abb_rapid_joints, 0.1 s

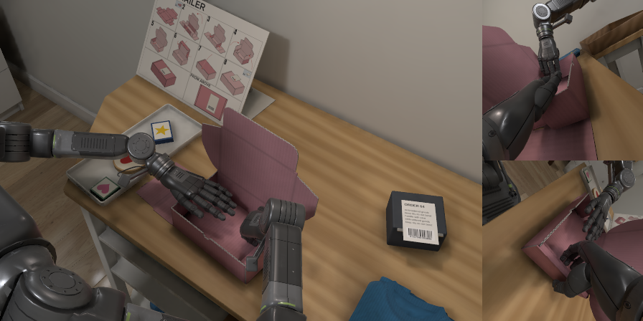R joints 49 48 -61 93 78 -62 -67, 478 -214 36, 31 -17 -94, -8 98 -21, 43, tips 15 20 124, 20 80 125, 4 76 125, -13 72 121, -28 73 109. L joints 40 27 -63 79 106 -40 -62, 441 -23 4, -3 -46 -89, -24 87 -44, 28, tips 53 -105 74, 26 -142 100, 4 -154 102, -18 -144 98, -40 -123 84. Torso joints 333. Base. Camera -38 -626 1047, 49 46 -74, 68 -73 -1
T_ROB_R: MoveAbsJ [49.2,47.9,-61.0,93.1,78.1,-61.7,-67.1], vmax, fine, tool0;
T_ROB_R: g_MoveTo 43.0;
T_ROB_R: Set_thumb [15.0,20.2,124.2];
T_ROB_R: Set_index [20.3,80.4,125.3];
T_ROB_R: Set_middle [4.0,75.9,125.4];
T_ROB_R: Set_ring [-12.8,72.3,121.2];
T_ROB_R: Set_little [-27.9,72.9,109.1];
T_ROB_L: MoveAbsJ [40.4,26.9,-62.5,78.8,105.9,-40.2,-62.0], vmax, fine, tool0;
T_ROB_L: g_MoveTo 27.9;
T_ROB_L: Set_thumb [52.5,-104.8,73.7];
T_ROB_L: Set_index [26.3,-141.5,99.6];
T_ROB_L: Set_middle [4.3,-153.9,101.6];
T_ROB_L: Set_ring [-17.9,-144.4,97.8];
T_ROB_L: Set_little [-40.1,-122.7,84.5];
Set_torso [333.4];
Set_base [0.0,0.0,0.0];

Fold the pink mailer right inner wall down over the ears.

T_ROB_R: MoveAbsJ [48.4,48.1,-60.5,91.4,80.3,-60.9,-70.2], vmax, fine, tool0;
T_ROB_R: g_MoveTo 39.8;
T_ROB_R: Set_thumb [15.0,24.2,124.2];
T_ROB_R: Set_index [21.4,80.3,125.4];
T_ROB_R: Set_middle [4.1,75.5,125.4];
T_ROB_R: Set_ring [-12.8,68.3,121.2];
T_ROB_R: Set_little [-28.0,67.9,109.1];
T_ROB_L: MoveAbsJ [38.8,26.4,-61.7,77.5,107.1,-40.3,-65.1], vmax, fine, tool0;
T_ROB_L: g_MoveTo 28.5;
T_ROB_L: Set_thumb [54.5,-103.8,74.7];
T_ROB_L: Set_index [26.4,-143.4,96.8];
T_ROB_L: Set_middle [4.3,-153.7,101.4];
T_ROB_L: Set_ring [-18.0,-144.5,97.8];
T_ROB_L: Set_little [-39.1,-122.3,85.2];
Set_base [0.1,-0.1,0.0];
